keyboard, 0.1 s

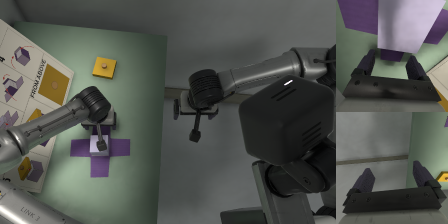R 156 808 294, 0 100 0, -100 0 -3, 94. L -129 931 290, 0 100 -1, -100 0 -3, 76. Base. Camera 1740, 9 94 34, 100 -10 0

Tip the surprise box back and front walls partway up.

L> f5 x3
